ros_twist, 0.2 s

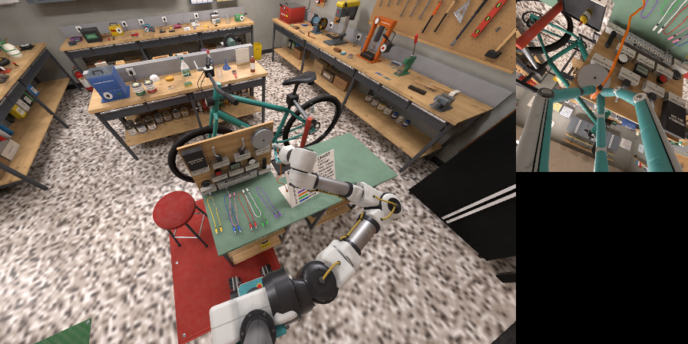R 565 -296 522, 77 1 -63, -1 100 0, 5, tips 0 -19 198, 3 1 200, -4 0 200. Base. Camera 10 -32 1168, 57 -17 -80, -30 -95 -1

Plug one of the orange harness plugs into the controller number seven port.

twist: {linear: {x: -0.100, y: -0.046, z: -0.104}, angular: {x: -0.02, y: 0.43, z: 0.00}}
gripper: {position: 0.026}
thumb: {thumb_x: 0.000, thumb_y: 0.000, thumb_z: 0.000}
index: {index_x: 0.000, index_y: 0.000, index_z: 0.000}
middle: {middle_x: 0.000, middle_y: 0.000, middle_z: 0.000}
cmd_vel: {linear: {x: 0.000, y: 0.000}, angular: {z: 0.00}}
